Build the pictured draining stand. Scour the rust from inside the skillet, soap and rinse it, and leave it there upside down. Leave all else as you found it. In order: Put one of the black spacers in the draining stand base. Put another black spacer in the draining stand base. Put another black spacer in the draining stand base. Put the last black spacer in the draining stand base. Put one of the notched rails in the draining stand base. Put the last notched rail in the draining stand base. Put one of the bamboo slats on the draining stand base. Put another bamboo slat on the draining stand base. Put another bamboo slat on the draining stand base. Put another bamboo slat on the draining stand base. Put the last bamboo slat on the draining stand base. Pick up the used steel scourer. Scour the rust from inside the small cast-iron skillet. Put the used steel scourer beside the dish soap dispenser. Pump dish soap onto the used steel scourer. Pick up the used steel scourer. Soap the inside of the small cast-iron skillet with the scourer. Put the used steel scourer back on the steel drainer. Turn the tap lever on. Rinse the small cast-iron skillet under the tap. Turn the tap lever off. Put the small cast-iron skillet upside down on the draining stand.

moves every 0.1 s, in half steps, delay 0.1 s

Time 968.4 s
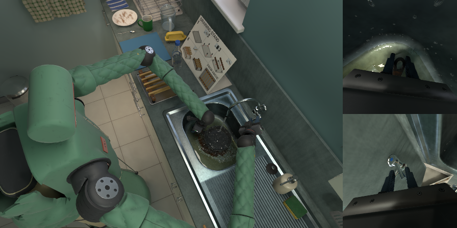C561 R615783401544537582425566511028e553749235 L535850415472595513541500591028e460750484

R517476506489500526500e542408531
R519478507487500526500
R520480509487500526500
R520484509489500528500
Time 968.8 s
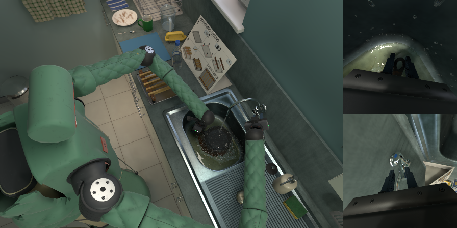C561 R619779402536550579414551506028e560732240 L535850415472595513541500591028e461750484

R522488510489500528500
R522492510490500524500
R520494509491500518500
R511496505493500511500
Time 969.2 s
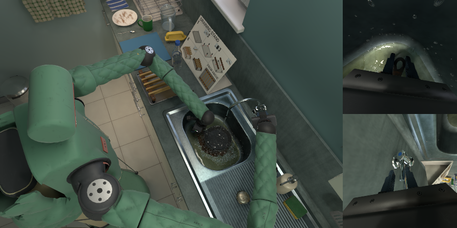C561 R624777404525561575406535503028e564725246 L535850415472595513541500591028e461750484

hold
hold
hold
hold
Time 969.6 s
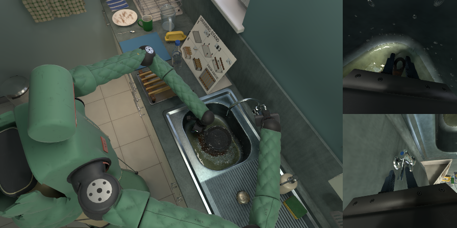C561 R625777404523564574405531502028e564724247 L535850415472595513541500591028e461750484

hold
hold
R500498500
R504498501
